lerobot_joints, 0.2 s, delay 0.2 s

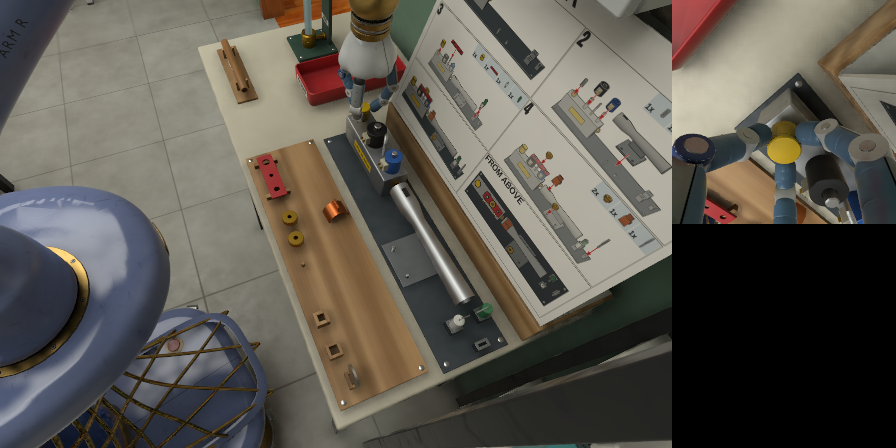R joints -18 53 -17 72 16 58 83, 630 79 77, 0 0 -100, 11 -99 0, 25, tips 0 -20 146, 18 9 146, -17 11 146. Torso joints 543. Base. Camera 278 -332 593, 29 40 -87, 82 -57 2
{"j1.pos": -17.6, "j2.pos": 52.6, "j3.pos": -16.9, "j4.pos": 71.8, "j5.pos": 15.7, "j6.pos": 57.9, "j7.pos": 82.5, "grip.pos": 17, "thumb_x.pos": 0.0, "thumb_y.pos": -20.0, "thumb_z.pos": 146.1, "index_x.pos": 18.4, "index_y.pos": 8.9, "index_z.pos": 146.4, "middle_x.pos": -17.1, "middle_y.pos": 11.4, "middle_z.pos": 146.5, "t1.pos": 542.8, "forward.pos": 0.0, "left.pos": 0.0, "turn_left.pos": 0.0}

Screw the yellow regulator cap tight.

{"j1.pos": -17.6, "j2.pos": 51.7, "j3.pos": -16.8, "j4.pos": 72.1, "j5.pos": 15.2, "j6.pos": 58.5, "j7.pos": 81.5, "grip.pos": 24, "thumb_x.pos": 0.0, "thumb_y.pos": -27.0, "thumb_z.pos": 145.9, "index_x.pos": 24.5, "index_y.pos": 12.9, "index_z.pos": 146.2, "middle_x.pos": -23.8, "middle_y.pos": 14.3, "middle_z.pos": 146.2, "t1.pos": 542.9, "forward.pos": -0.1, "left.pos": 0.0, "turn_left.pos": 0.0}
